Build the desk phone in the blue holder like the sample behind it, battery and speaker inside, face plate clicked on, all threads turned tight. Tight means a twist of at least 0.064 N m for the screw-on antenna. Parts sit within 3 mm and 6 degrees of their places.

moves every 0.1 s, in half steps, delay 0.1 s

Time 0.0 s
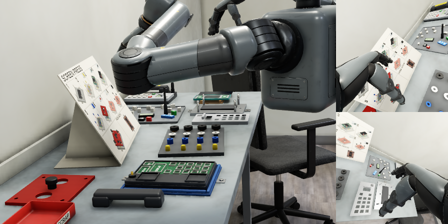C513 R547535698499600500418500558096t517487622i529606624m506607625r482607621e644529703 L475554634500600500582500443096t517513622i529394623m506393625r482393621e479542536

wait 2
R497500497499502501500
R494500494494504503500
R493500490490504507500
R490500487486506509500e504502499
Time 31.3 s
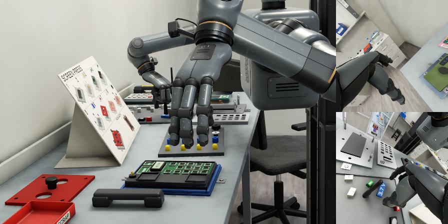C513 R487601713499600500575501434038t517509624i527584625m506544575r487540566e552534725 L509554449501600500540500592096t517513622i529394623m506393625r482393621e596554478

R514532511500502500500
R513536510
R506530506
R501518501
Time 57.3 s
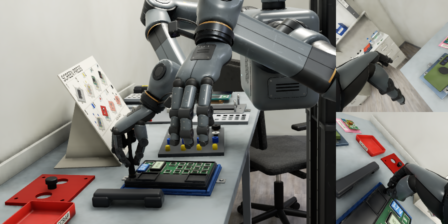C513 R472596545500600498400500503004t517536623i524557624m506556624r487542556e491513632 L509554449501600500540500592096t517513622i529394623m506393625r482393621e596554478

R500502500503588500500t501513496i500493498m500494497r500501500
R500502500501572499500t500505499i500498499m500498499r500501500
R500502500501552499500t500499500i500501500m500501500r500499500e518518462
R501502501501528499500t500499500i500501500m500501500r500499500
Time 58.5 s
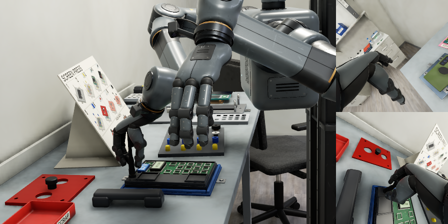C513 R472597545501600500423500564024t517526624i525568625m506567625r487540563e497520615 L509554449501600500540500592096t517513622i529394623m506393625r482393621e596554478

R499498501500478500500
R500498500500458500500
R500498500500432500500
R500498503499410499500e477464569
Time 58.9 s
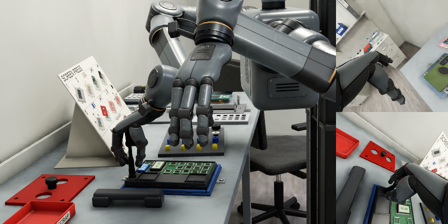C513 R472597545500600500411500545025t517526624i525568625m506567625r487540566e496519618 L509554449501600500540500592096t517513622i529394623m506393625r482393621e596554478

R500498503500400497500
R501500501500398497500e481474582
R501500501499398499500
R501500501499398499500e488488581
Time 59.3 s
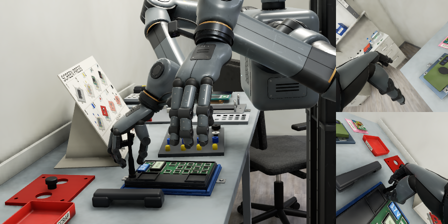C513 R472596545500600501403500474025t517526624i525568625m506567625r487540566e491512633 L509554449501600500540500592096t517513622i529394623m506393625r482393621e596554478

R500500503500398497500
R500500503500400497500e500482548
R499500501497420497500
R499498499497442497500e508470500
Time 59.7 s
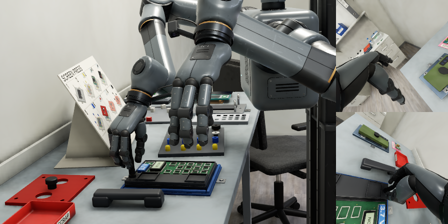C513 R472596545500600501445501416025t517526624i525568625m506567625r487540566e490509647 L509554449501600500540500592096t517513622i529394623m506393625r482393621e596554478

R499500499499454499500
R499498499500456500500
R496500501500456500500e513474476
R497498500500458500500
